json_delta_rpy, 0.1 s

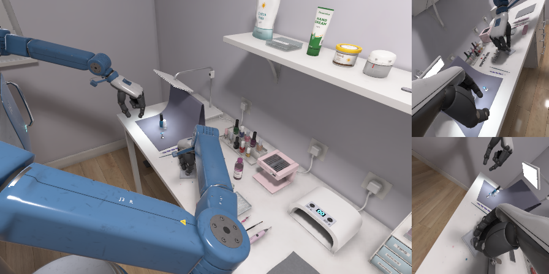R 657 14 42, 2 0 -100, 14 99 0, 5, tips 21 53 176, 34 81 178, 9 78 176, -14 57 94, -30 56 85. L 570 392 151, 1 1 -100, -82 57 0, 19, tips 21 -38 176, 22 -95 178, 9 -62 105, -14 -57 93, -30 -56 84. Camera 262 -666 779, 47 66 -59, 83 -56 3

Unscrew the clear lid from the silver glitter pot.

{"right": {"position": {"x": 0.4, "y": 0.3, "z": -0.1}, "rotation": {"roll": 0.0, "pitch": 0.2, "yaw": 7.1}, "grip": 0.11, "thumb": {"thumb_x": -0.2, "thumb_y": -1.0, "thumb_z": -0.2}, "index": {"index_x": -0.2, "index_y": -0.7, "index_z": -0.9}}, "left": {"position": {"x": 0.3, "y": 0.1, "z": -0.2}}}
